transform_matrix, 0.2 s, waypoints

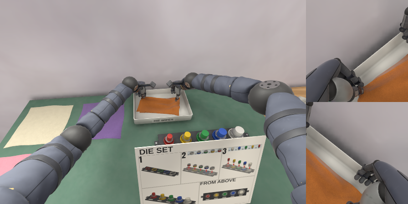R 722 -134 61, -3 7 -100, 98 20 -2, 50, tips 15 14 124, 21 79 125, 4 80 125, -13 80 121, -27 82 109. L 718 56 64, 4 -14 -99, -100 8 -5, 0, tips 15 -42 125, 21 -53 126, 2 -48 126, -13 -47 122, -28 -49 109. Base. Head 0 48. Camera 129 0 662, 67 0 -74, 0 -100 0
right matrix: -0.194 0.980 -0.032 0.722 0.978 0.196 0.071 -0.134 0.076 -0.018 -0.997 0.061; gripper: 0.050; thumb: 0.015 0.014 0.124; index: 0.021 0.079 0.125; middle: 0.004 0.080 0.125; ring: -0.013 0.080 0.121; little: -0.027 0.082 0.109
left matrix: -0.084 -0.996 0.043 0.718 -0.988 0.078 -0.135 0.056 0.131 -0.054 -0.990 0.064; gripper: 0.000; thumb: 0.015 -0.042 0.125; index: 0.021 -0.053 0.126; middle: 0.002 -0.048 0.126; ring: -0.013 -0.047 0.122; little: -0.028 -0.049 0.109
base: 0.000 0.000 0.000
head: 0.000 0.839

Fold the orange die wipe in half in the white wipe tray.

right matrix: -0.194 0.981 -0.028 0.725 0.978 0.196 0.071 -0.133 0.075 -0.014 -0.997 0.047; gripper: 0.049; thumb: 0.015 0.015 0.124; middle: 0.004 0.079 0.125; ring: -0.013 0.079 0.121
left matrix: -0.084 -0.996 0.043 0.718 -0.988 0.078 -0.135 0.056 0.132 -0.054 -0.990 0.064; thumb: 0.021 -0.082 0.102; index: 0.019 -0.028 0.114; middle: 0.005 -0.036 0.119; ring: -0.013 -0.048 0.122; little: -0.028 -0.050 0.109
base: 0.000 0.000 0.001
